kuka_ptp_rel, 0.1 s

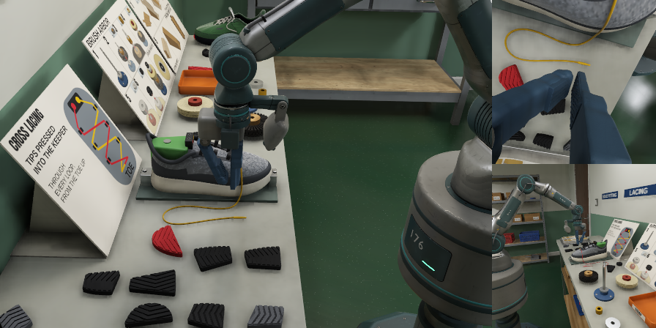R joints 10 30 93 -1 56 -78, 598 -106 951, 0 -1 -100, -93 37 -1, 4. Torso joints 118. Base. Camera 849 650 1502, -29 -79 -54, -94 34 2

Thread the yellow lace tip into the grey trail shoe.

PTP_REL {A1 0.02, A2 1.29, A3 0.82, A4 -0.02, A5 -2.11, A6 0.01}
GRIP(6.6)
